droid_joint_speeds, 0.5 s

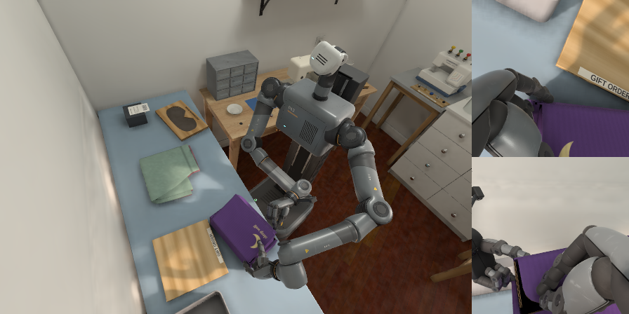R joints 38 -2 -84 81 -49 -92 143, 479 209 103, 77 43 -47, 63 -59 50, 0, tips 14 39 123, 23 46 123, 6 45 65, -13 42 58. L joints 54 62 -53 78 108 -71 61, 622 231 94, -40 -77 -49, -64 -15 75, 60, tips 17 4 123, 28 -100 124, 6 -44 75, -13 -40 67. Torso joints 605. Base. Camera 905 352 1046, -45 -43 -78, -74 67 6

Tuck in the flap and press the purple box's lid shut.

[0.06, 0.00, 0.12, 0.06, 0.34, 0.04, -0.14, 1.00, 0.003, 0.009, -0.002, 0.000, -0.007, -0.003, 0.000, -0.003, 0.000, 0.000, -0.003, 0.000, 0.00, 0.00, 0.00, 0.00, 0.00, 0.00, 0.00, 0.55, 0.000, 0.000, 0.000, -0.001, 0.007, 0.002, 0.000, 0.000, 0.000, 0.000, 0.000, 0.000, -0.001, 0.000, 0.000, 0.000]
